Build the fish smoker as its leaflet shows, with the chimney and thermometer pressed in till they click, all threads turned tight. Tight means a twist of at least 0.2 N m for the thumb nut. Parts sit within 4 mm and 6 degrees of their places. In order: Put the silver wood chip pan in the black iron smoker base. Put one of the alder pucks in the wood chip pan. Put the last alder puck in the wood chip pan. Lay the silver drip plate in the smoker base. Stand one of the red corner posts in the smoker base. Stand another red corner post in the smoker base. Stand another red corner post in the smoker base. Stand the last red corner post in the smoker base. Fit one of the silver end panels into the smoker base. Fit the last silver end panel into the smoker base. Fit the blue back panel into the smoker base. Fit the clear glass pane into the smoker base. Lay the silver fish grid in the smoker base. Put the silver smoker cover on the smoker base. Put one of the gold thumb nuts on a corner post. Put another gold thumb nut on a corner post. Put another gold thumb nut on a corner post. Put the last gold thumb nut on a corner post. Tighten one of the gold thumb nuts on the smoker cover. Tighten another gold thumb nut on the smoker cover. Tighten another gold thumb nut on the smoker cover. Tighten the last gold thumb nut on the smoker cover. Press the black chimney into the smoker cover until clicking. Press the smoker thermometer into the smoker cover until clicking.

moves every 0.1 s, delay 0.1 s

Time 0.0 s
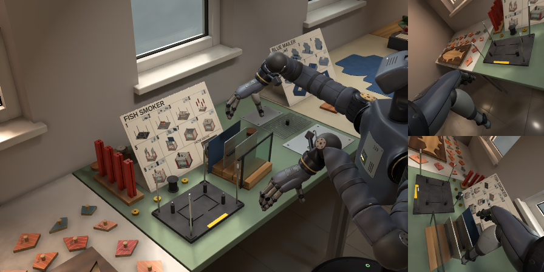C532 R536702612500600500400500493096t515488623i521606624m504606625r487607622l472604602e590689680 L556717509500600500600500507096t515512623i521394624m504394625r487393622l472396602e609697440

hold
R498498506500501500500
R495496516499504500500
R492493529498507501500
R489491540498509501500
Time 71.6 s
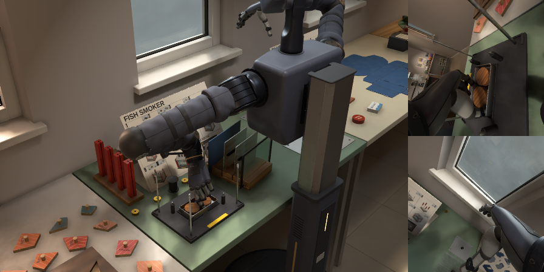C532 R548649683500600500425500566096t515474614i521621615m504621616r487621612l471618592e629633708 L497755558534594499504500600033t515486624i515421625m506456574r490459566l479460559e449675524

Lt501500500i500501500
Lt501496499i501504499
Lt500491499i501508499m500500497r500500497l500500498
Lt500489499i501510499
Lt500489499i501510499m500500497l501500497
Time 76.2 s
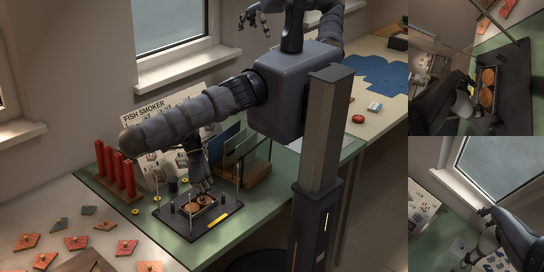C532 R548649683500600500425500566096t515484622i523609623m506611624r488550596l477560601e629633708 L498749558535594499504500600034t515487624i515420626m506456574r490459566l478461559e449673523

Rr501497484l501492470
Rr501500494
Rr500500496l501500496
hold
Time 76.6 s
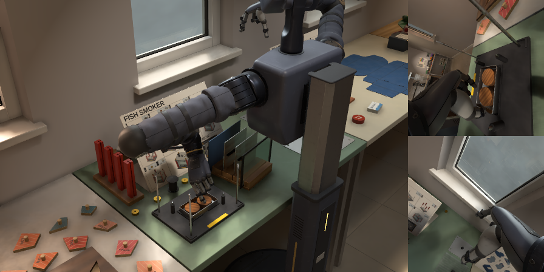C532 R548649683500600500425500566096t515488623i524604625m506607625r490541568l478539561e629633708 L498749558535594499504500600034t515487624i515420626m506456574r490459566l478461559e449673523

hold
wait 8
R500509505500495500500t500512502i500494501m500493500 L500489500
R500520511500489500500t500517502i500488501m500488500 L499478501500499500500
R500532517500484500500t500516501i500490500m500488500 L495474506500495501500
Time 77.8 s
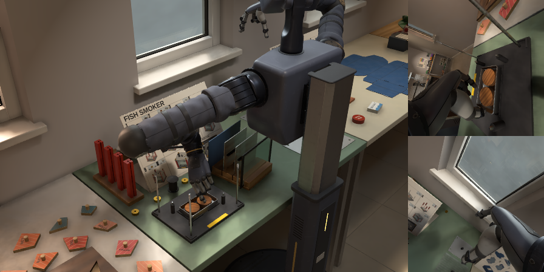C532 R548650684500600500423500564096t515490623i524602626m506605625r490540567l479539560e630634708 L498747558535594499504500600034t515487624i515420626m506456574r490459566l478461559e449672522

R500540521500480500500t500511500m500488500 L492476511499490502500
R500547523499478500500t500511500i500494499m500488500 L486482517499484502500
R500550523500477500500t500514500i500490500m500488500 L481490522499479502500
R500550522500478500500t500513500i500489500m500488500 L478498526499474502500
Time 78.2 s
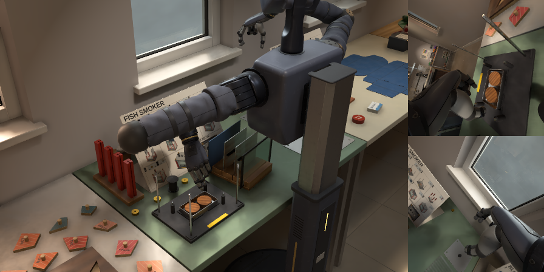C532 R548667692500600499408501540066t515509625i524591626m506589625r490540567l479539560e642648706 L494737563532595503490500599034t515487624i515420626m506456574r490459566l478461559e450667519

R501550521500479500500t500510500i500489500m500488500 L476502528499471503500
R503551521500480500500t500502500i500489500m500488500e516511492 L475505529498470503500
R505551520500480500500t500502500i500493500m500495500 L476506529498469503500
R507551519500482501500t500503500i500494500m500496500 L478505527498469503500
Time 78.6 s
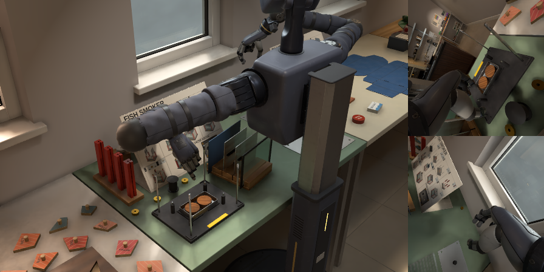C532 R548689702501600499400502508038t515522625i524576626m506573625r490540567l479539560e650656702 L483738575525596513450502587034t515487624i515420626m506456574r490459566l478461559e449666521

R509552518500483501500t500503499i500498499r500500499 L480503525498469502500
R512552518501484501500t501509498i500495499m500495499r500500497l500501498 L482500524499469502500
R514552518501484500500t500501500i500498500m500499500r500500499l500500499 L483497523499469502500
R517553518501485500500r500500501 L484491520498469502500
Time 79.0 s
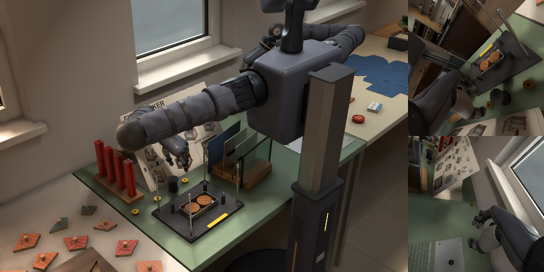C532 R552712710501600499402501482029t515525624i524570625m506569625r490540566l479539559e652661700 L474739587514597519416502554034t515487624i515420626m506456574r490459566l478461559e449666521

R519554518500487501500l500500501 L487486518498469502500
R520551516500488501500r500500501 L489481516498469501500
R519546514501489500500t500499500 L491477513498469501500
R516538512501492500500 L493472510499469501500
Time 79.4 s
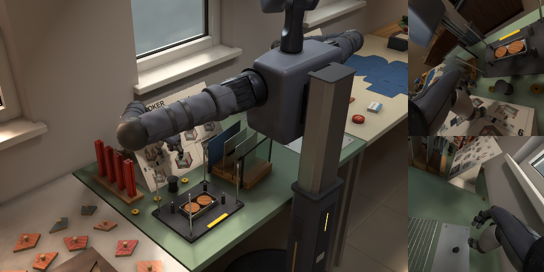C532 R560735717500600499407500463029t515525624i524569626m506569625r490540566l478539559e651666700 L467733595503598519400501509034t515487624i515420626m506456574r490459566l478461559e450664518

R513530509500494500500e495506502 L494468508499469501500
R510522506500495500500 L494465507498469500500
R507514505501497500500 L494463505498469500500
R504508502 L493463504498469500500
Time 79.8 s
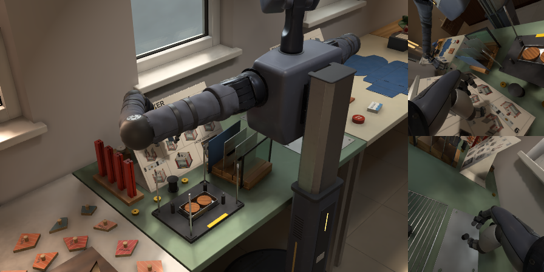C532 R566749722500600499412500453030t515524624i524569626m506569625r490540566l478539560e649670701 L464720599493599515407499463034t515487624i515420626m506456574r490459566l478461559e455658510

L492463503498469499500
R499499500500499500500 L490464502498469498500
R499499500 L488467502498469498500
L484471503498468498500e506498493
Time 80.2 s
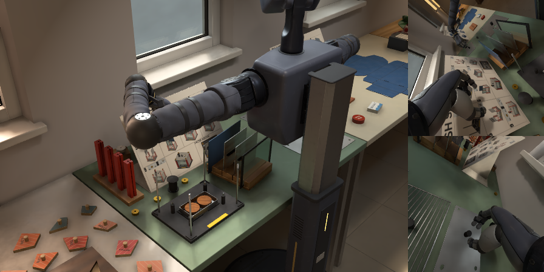C532 R567751722500600500412500452030t515524624i524569626m506569625r490540566l478539560e649671701 L460703600489599508434498425034t515487624i515420626m506456574r490459566l478461559e460653503

L482474503499468497500e503501496
L479478503499469497500
L477481503499469497500
L475484503500469497500
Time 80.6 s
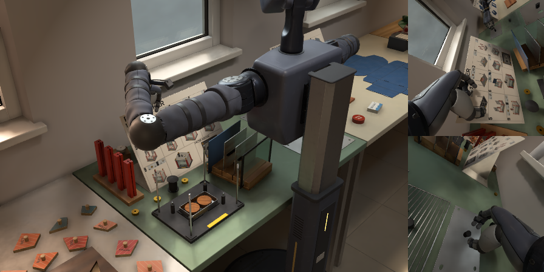C532 R567750723500600500412500452030t515524624i524569626m506569625r490540566l478539560e648671701 L452692601491600501476498403034t515487624i515420626m506456574r490459566l478461559e462652501

L473485503501469497500
L474487503501471497500
L476489503501474497500
L479492503502478497500
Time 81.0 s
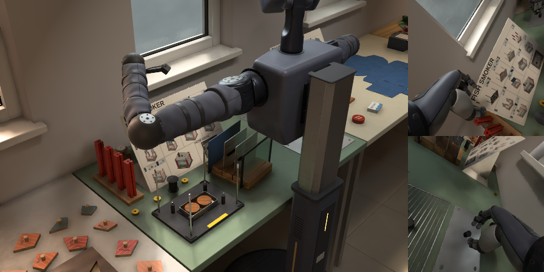C532 R567751722500600500412500452030t515524624i524569626m506569625r490540566l478539560e648671701 L441685602496600498521499402034t515487624i515420626m506456574r490459566l478461559e461652503

L483494502502482498500
L488496501501487499500
L492497501500491500500
L496498500500495500500
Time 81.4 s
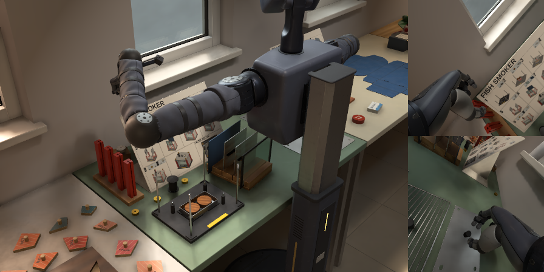C532 R567751722500600500412500452030t515524624i524569626m506569625r490540566l478539560e648671701 L434682603500600500547500412034t515487624i515420626m506456574r490459566l478461559e459653505

L499499500
hold
hold
R499507499t500503500i500498500m500499500
